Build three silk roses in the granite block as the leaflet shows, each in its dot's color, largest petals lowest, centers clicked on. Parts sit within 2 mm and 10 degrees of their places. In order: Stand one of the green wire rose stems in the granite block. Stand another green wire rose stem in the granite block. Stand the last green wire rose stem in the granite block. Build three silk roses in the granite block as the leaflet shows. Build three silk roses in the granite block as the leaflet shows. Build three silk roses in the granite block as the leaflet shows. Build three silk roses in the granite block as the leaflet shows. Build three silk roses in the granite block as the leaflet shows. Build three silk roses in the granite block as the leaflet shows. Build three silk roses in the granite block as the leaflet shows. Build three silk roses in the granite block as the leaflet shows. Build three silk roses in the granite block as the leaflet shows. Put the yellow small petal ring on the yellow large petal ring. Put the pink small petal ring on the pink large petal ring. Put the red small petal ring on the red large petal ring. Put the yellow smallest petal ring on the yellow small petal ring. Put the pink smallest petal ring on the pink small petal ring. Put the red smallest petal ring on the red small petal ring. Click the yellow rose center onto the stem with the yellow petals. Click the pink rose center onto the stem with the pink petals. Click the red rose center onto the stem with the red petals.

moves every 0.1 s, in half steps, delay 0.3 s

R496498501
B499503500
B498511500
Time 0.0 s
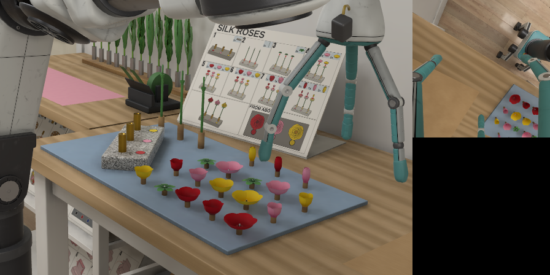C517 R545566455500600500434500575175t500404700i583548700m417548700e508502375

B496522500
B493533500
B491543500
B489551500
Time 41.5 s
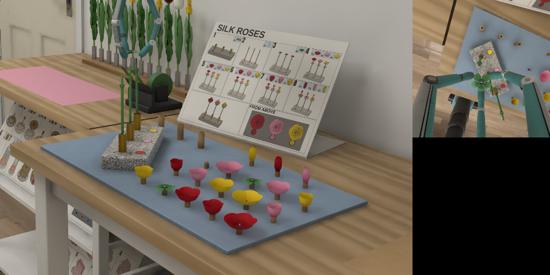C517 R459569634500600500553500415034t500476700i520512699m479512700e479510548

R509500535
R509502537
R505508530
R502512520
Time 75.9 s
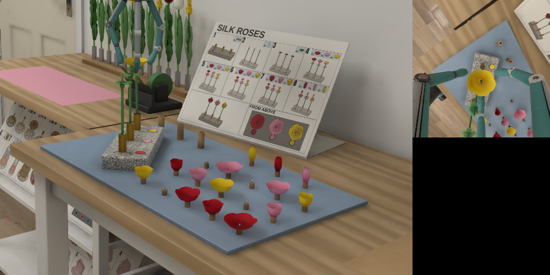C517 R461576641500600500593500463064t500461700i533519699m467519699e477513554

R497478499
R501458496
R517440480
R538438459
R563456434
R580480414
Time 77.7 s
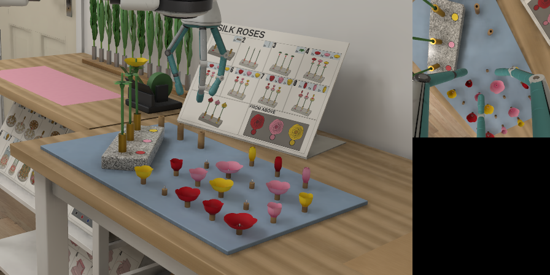C517 R500586601499600500593500463065t500461700i533519699m467519699e489520513

R549570447e497522463
R532552463
R517528480
hold
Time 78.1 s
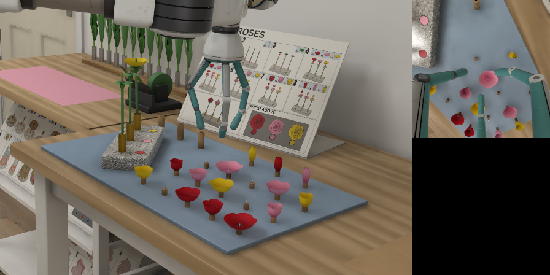C517 R512601589499600500593501463065t500461700i533519699m467519699e489526503

hold
hold
hold
R498508501
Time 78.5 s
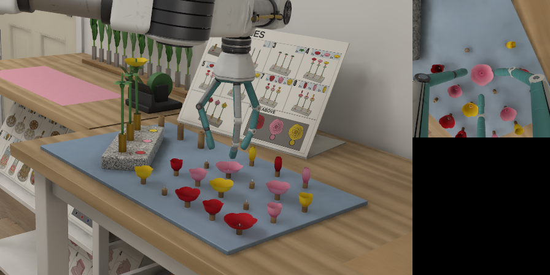C517 R517609584499600500593500463065t500461700i533519699m466519699e489528500

R498522501
R498540501
R498548501
R496546501
R496536501
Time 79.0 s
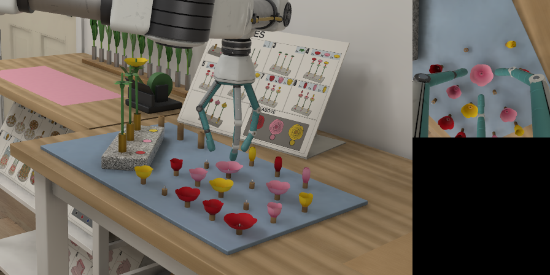C517 R517610584500600500593500463065t500461700i533519699m466519699e489528500

R496520501
hold
hold
Rt500503500i498499500m502499500
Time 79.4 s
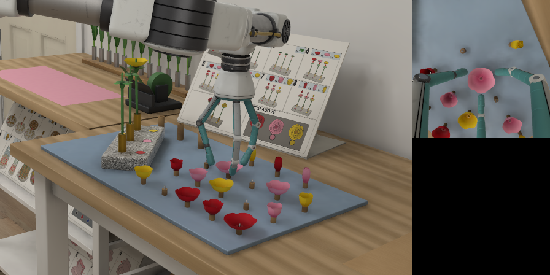C517 R517618584500600500593500463065t500461700i533519699m466519699e489532501

Rt500505500i496498500m504498500
Rt500505500
Rt500505500i496498500m504498500
Rt500504500i496498500m504498500
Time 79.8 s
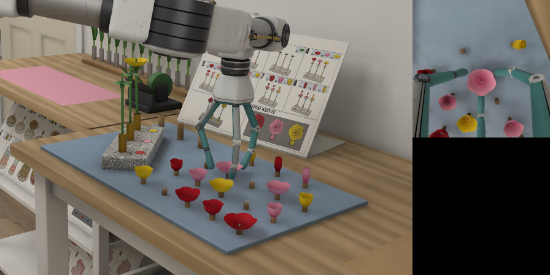C517 R517620584500600500593500463062t500462700i533519699m467519699e489532501

Rt500502500i499499500m502499500
Rt500502500i498499500m502499500
Ri499499500
Rt500502500
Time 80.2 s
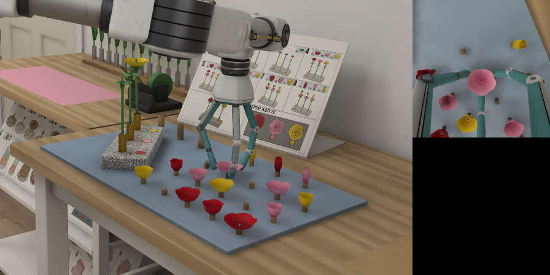C517 R517620584500600500593500463051t500469700i528516699m472516699e489532501

Rt500500499
Rt500499500
Rt500499500
hold
hold
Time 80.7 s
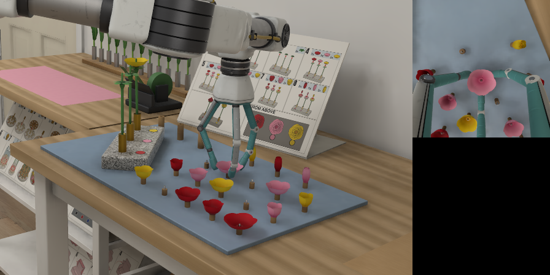C517 R517620584500600500593500463048t500470699i527515699m473515699e489532501

R496488501
R494474502
R487452504
R475432508
R455412518
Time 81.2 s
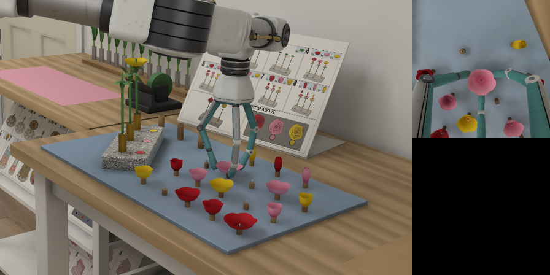C517 R517619584500600500593500463049t500469699i527515699m473515699e489532501

R437398526
R422394531
R414394535
R409398537
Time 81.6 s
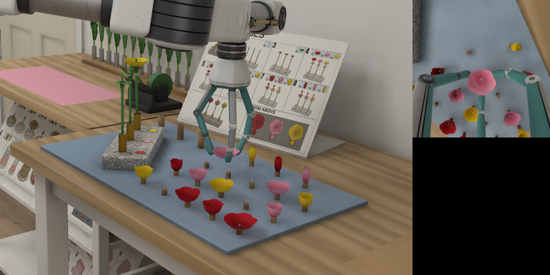C517 R514610586500600500593500463049t500469699i527515699m473515699e489528500

R404404540
R399410540e500462535
R396412543
R393418546
